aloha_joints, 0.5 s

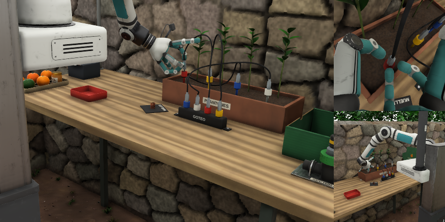R joints -34 67 74 -79 58 -96, 744 211 163, 64 -57 -51, -75 -36 -55, 31, tips 0 -24 132, 113 -37 129, 14 19 133, -14 20 133, -113 -37 129. Torso joints 870. Base. Camera -331 -832 476, 65 69 -33, 73 -68 4
[-0.593, 1.164, 1.288, -1.383, 1.005, -1.682, 0.20, 0.000, -0.024, 0.132, 0.113, -0.037, 0.129, 0.014, 0.019, 0.133, -0.014, 0.020, 0.133, -0.113, -0.037, 0.129, 0.870, 0.000, 0.000, 0.000]

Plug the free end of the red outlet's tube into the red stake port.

[-0.586, 1.161, 1.291, -1.388, 1.001, -1.682, 0.09, 0.000, -0.015, 0.132, 0.113, -0.036, 0.129, 0.008, 0.011, 0.133, -0.010, 0.014, 0.132, -0.113, -0.037, 0.129, 0.870, 0.000, 0.000, 0.000]
